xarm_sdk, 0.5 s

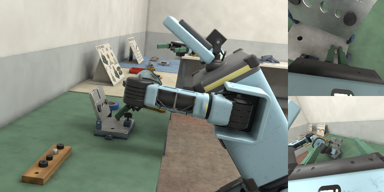R 363 -312 345, 68 73 -7, 73 -68 4, 110. L 535 -50 45, 64 12 -76, 17 -98 0, 13. Base. Camera 264 1355 473, 11 -97 -22, -99 -14 9
right.set_servo_cartesian([362.9, -312.4, 344.8, 153.0, -85.5, 74.1])
right.set_gripper_position(850)
left.set_servo_cartesian([534.9, -49.7, 45.3, -179.7, -40.4, 9.8])
left.set_gripper_position(99)
base.move(0.0, 0.0, 0.0)

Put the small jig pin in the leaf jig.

right.set_servo_cartesian([363.1, -312.3, 344.7, 153.1, -85.5, 74.0])
left.set_servo_cartesian([534.9, -49.8, 45.3, -179.7, -40.3, 9.8])
left.set_gripper_position(191)
base.move(0.0, 0.2, 0.0)
